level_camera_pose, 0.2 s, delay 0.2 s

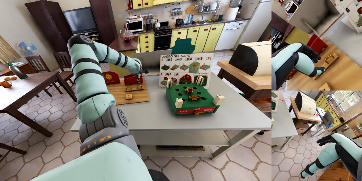R 398 40 -28, 0 100 0, 90 0 44, 81, tips 13 -10 103, 18 89 104, 3 90 105. L -26 409 625, 0 100 2, 2 2 -100, 23, tips 13 -22 104, 17 -57 106, 3 -57 105. Base. Head 64 36. Camera 574, -8 63 77, 99 12 0
R599510243500600500590500544081t500500500i500500500m500500500 L494602406500600502502502400023t500500500i500500500m500500500 B500500500 E500500

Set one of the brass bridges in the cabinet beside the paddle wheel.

L476613418500600501503501400023 E499500
